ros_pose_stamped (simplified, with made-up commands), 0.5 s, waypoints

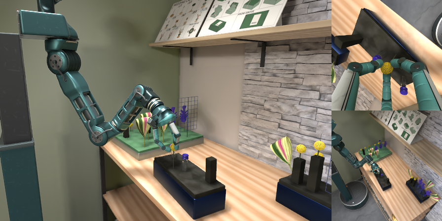R 379 -387 177, 22 -32 -92, -4 94 -33, 20, tips 0 -17 151, 16 9 151, -16 9 151. Base. Camera -81 -1057 489, 52 83 -21, 85 -53 1
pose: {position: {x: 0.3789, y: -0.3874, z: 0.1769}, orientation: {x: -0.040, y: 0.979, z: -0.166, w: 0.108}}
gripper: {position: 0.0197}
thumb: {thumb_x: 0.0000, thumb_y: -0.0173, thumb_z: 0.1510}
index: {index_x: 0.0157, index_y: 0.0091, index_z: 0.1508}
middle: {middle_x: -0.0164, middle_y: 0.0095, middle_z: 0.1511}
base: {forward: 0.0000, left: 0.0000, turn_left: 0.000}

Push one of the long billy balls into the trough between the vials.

pose: {position: {x: 0.3789, y: -0.3874, z: 0.1769}, orientation: {x: -0.040, y: 0.979, z: -0.167, w: 0.110}}
gripper: {position: 0.0218}
thumb: {thumb_x: 0.0000, thumb_y: -0.0182, thumb_z: 0.1510}
index: {index_x: 0.0170, index_y: 0.0097, index_z: 0.1510}
middle: {middle_x: -0.0168, middle_y: 0.0094, middle_z: 0.1516}
base: {forward: 0.0000, left: 0.0000, turn_left: -0.001}
